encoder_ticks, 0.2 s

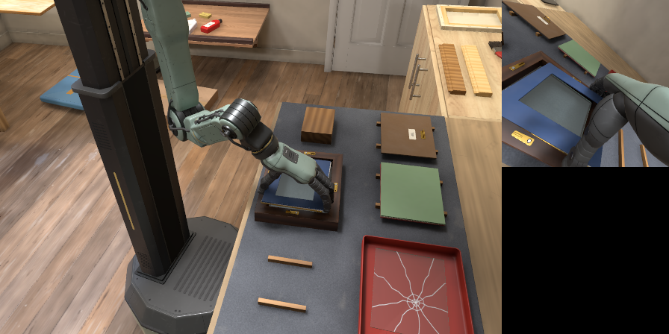R joints 34 1 126 26 -98 -35, 480 -149 61, 2 -1 -100, 98 19 1, 115, tips 20 -30 140, 28 135 144, 6 130 147, -16 132 143. Torso joints 714. Base. Camera 691 -870 831, -31 68 -67, 92 38 -4
2437,2058,3487,2341,938,1648,115,20,-30,140,28,135,144,6,130,147,-16,132,143,714,0,0,2048

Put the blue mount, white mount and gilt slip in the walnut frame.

2439,2056,3484,2344,941,1642,115,15,-16,144,27,111,150,7,120,148,-16,122,145,714,0,0,2048
